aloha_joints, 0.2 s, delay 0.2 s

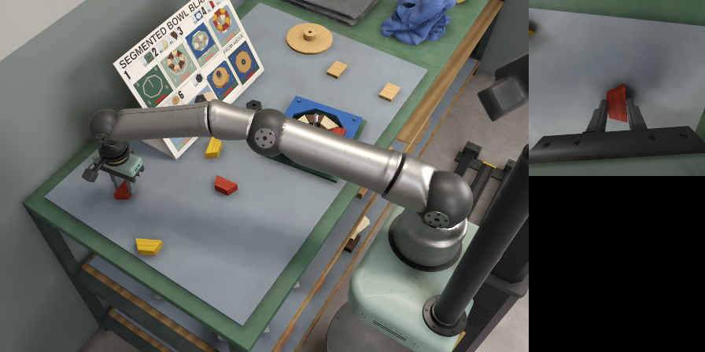R joints -11 75 35 31 -34 77 109, 736 247 35, 2 2 -100, 99 16 3, 29. Torso joints 496. Camera -18 739 1162, 34 -50 -80, -84 -55 -1
[-0.189, 1.308, 0.603, 0.544, -0.586, 1.352, 1.903, 0.27, 0.496]

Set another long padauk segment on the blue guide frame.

[-0.188, 1.285, 0.602, 0.548, -0.579, 1.370, 1.902, 0.16, 0.496]
